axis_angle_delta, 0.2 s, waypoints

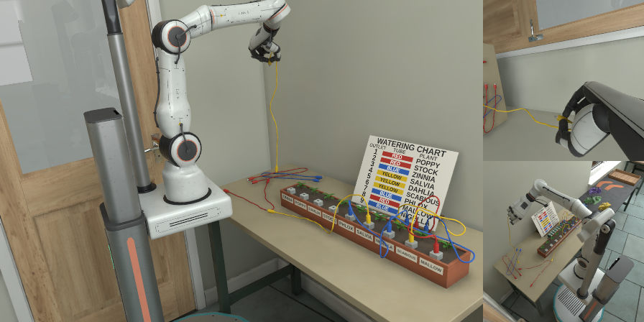R 570 251 1382, 61 35 -71, -50 87 0, 0, tips 25 59 154, 25 86 156, 9 65 89, -14 62 79, -31 59 72. Base. Camera -261 -1296 1558, 36 87 -33, 90 -41 -10

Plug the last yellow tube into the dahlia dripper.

position: 0.0 0.0 0.0; thumb: 0.1 0.7 -0.4; index: 0.1 -0.7 -0.3; middle: 0.0 -0.1 -0.1; ring: 0.0 -0.1 -0.1; little: 0.0 0.0 0.0
base: 0.0 0.0 0.0
